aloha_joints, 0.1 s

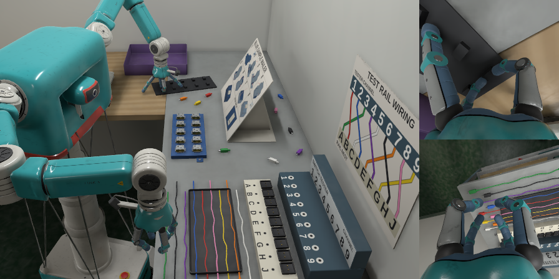R joints 73 71 -65 74 94 -92 -28, 523 -451 167, -1 0 -100, 68 73 0, 33, tips 0 -23 123, 22 0 123, 0 23 123, -23 0 123. L joints 41 117 -90 127 -96 38 -37, 196 533 11, 1 0 -100, 51 -86 0, 18, tips 0 16 110, 90 0 113, 0 -16 110, -91 0 113. Torso joints 497. Base. Camera 761 -992 870, -17 80 -58, 97 22 2
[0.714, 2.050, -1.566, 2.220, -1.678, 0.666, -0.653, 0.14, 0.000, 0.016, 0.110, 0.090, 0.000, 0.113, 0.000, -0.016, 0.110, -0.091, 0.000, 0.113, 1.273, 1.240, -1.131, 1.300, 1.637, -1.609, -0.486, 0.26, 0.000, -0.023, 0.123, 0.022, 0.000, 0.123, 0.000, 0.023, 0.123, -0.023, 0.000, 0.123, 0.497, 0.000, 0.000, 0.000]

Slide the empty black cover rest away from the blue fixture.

[0.734, 2.008, -1.539, 2.133, -1.597, 0.702, -0.728, 0.02, 0.000, 0.008, 0.105, 0.084, 0.000, 0.117, 0.000, -0.004, 0.102, -0.085, 0.000, 0.117, 1.274, 1.237, -1.132, 1.298, 1.636, -1.610, -0.486, 0.26, 0.000, -0.023, 0.123, 0.022, 0.000, 0.123, 0.000, 0.023, 0.123, -0.022, 0.000, 0.123, 0.497, 0.000, 0.000, 0.000]
